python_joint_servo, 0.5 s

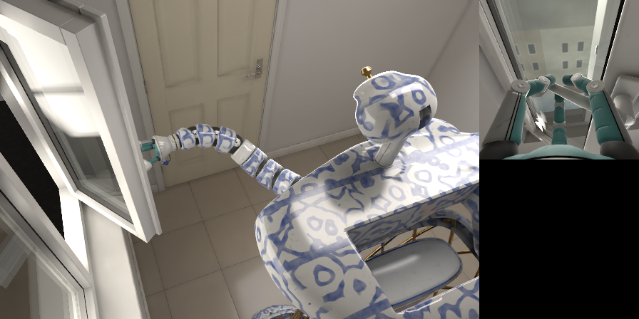R joints -45 15 9 18 86 -20 -114, 626 521 1454, -9 100 -1, -83 -7 55, 17, tips 0 -15 147, 13 7 147, -16 10 148. Torso joints 894. Camera -255 507 2490, 56 -26 -79, -37 -93 5
arm.servo_j([-0.787, 0.259, 0.155, 0.319, 1.501, -0.351, -1.982])
arm.gripper.move(0.017)
arm.move_thumb(0.000, -0.015, 0.147)
arm.move_index(0.013, 0.007, 0.147)
arm.move_middle(-0.016, 0.010, 0.148)
torso.move(0.894)

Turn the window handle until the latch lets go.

arm.servo_j([-0.784, 0.260, 0.152, 0.317, 1.503, -0.350, -1.992])
arm.gripper.move(0.050)
arm.move_thumb(0.000, -0.034, 0.146)
arm.move_index(0.028, 0.016, 0.147)
arm.move_middle(-0.028, 0.015, 0.145)
